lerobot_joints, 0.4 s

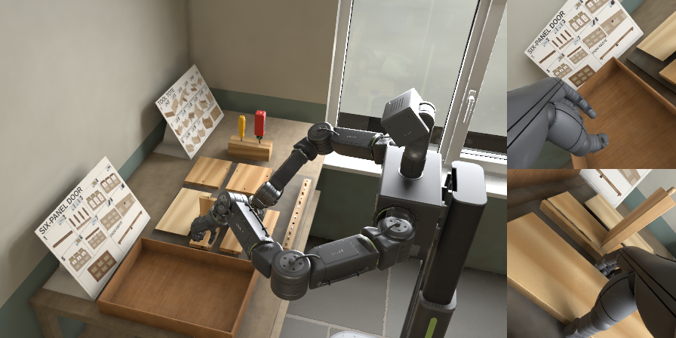R joints 79 27 -108 87 -140 55 -96, 593 -85 844, 0 0 -100, 100 1 0, 76, tips 12 -5 104, 18 83 105, 3 84 105, -11 84 102, -23 78 90. L joints 90 46 -88 95 61 -69 53, 617 203 1040, 0 1 -100, -100 0 0, 14, tips 13 -21 104, 13 -58 106, 5 -36 63, -9 -34 56, -18 -33 50. Torso joints 745. Base. Camera 164 1259 2134, 22 -78 -58, -96 -28 2
{"right_j1.pos": 79.3, "right_j2.pos": 27.0, "right_j3.pos": -108.5, "right_j4.pos": 87.0, "right_j5.pos": -140.0, "right_j6.pos": 54.9, "right_j7.pos": -96.5, "right_grip.pos": 94, "right_thumb_x.pos": 12.4, "right_thumb_y.pos": -4.7, "right_thumb_z.pos": 104.3, "right_index_x.pos": 17.8, "right_index_y.pos": 83.2, "right_index_z.pos": 105.2, "right_middle_x.pos": 3.1, "right_middle_y.pos": 83.7, "right_middle_z.pos": 105.1, "right_ring_x.pos": -10.5, "right_ring_y.pos": 83.5, "right_ring_z.pos": 102.2, "right_little_x.pos": -23.0, "right_little_y.pos": 77.7, "right_little_z.pos": 90.2, "left_j1.pos": 90.0, "left_j2.pos": 46.5, "left_j3.pos": -87.6, "left_j4.pos": 95.0, "left_j5.pos": 61.2, "left_j6.pos": -68.9, "left_j7.pos": 53.3, "left_grip.pos": 17, "left_thumb_x.pos": 12.9, "left_thumb_y.pos": -20.5, "left_thumb_z.pos": 104.2, "left_index_x.pos": 12.6, "left_index_y.pos": -57.9, "left_index_z.pos": 105.8, "left_middle_x.pos": 5.0, "left_middle_y.pos": -36.3, "left_middle_z.pos": 62.6, "left_ring_x.pos": -8.6, "left_ring_y.pos": -33.6, "left_ring_z.pos": 55.7, "left_little_x.pos": -18.3, "left_little_y.pos": -32.8, "left_little_z.pos": 49.6, "t1.pos": 745.2, "forward.pos": 0.0, "left.pos": 0.0, "turn_left.pos": 0.0}

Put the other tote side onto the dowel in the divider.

{"right_j1.pos": 81.6, "right_j2.pos": 27.6, "right_j3.pos": -107.9, "right_j4.pos": 89.3, "right_j5.pos": -138.0, "right_j6.pos": 57.5, "right_j7.pos": -97.1, "right_grip.pos": 75, "right_thumb_x.pos": 12.3, "right_thumb_y.pos": 22.7, "right_thumb_z.pos": 105.3, "right_index_x.pos": 17.9, "right_index_y.pos": 67.1, "right_index_z.pos": 106.8, "right_middle_x.pos": 4.1, "right_middle_y.pos": 74.6, "right_middle_z.pos": 105.9, "right_ring_x.pos": -10.7, "right_ring_y.pos": 78.7, "right_ring_z.pos": 103.0, "right_little_x.pos": -23.0, "right_little_y.pos": 77.5, "right_little_z.pos": 90.2, "left_j1.pos": 90.0, "left_j2.pos": 46.5, "left_j3.pos": -87.6, "left_j4.pos": 95.1, "left_j5.pos": 61.2, "left_j6.pos": -68.9, "left_j7.pos": 53.3, "left_grip.pos": 17, "left_thumb_x.pos": 13.0, "left_thumb_y.pos": -20.6, "left_thumb_z.pos": 104.2, "left_index_x.pos": 12.5, "left_index_y.pos": -57.8, "left_index_z.pos": 105.7, "left_middle_x.pos": 4.9, "left_middle_y.pos": -36.3, "left_middle_z.pos": 62.7, "left_ring_x.pos": -8.7, "left_ring_y.pos": -33.7, "left_ring_z.pos": 55.0, "left_little_x.pos": -18.1, "left_little_y.pos": -32.8, "left_little_z.pos": 49.6, "t1.pos": 745.3, "forward.pos": -0.1, "left.pos": 0.0, "turn_left.pos": 0.0}
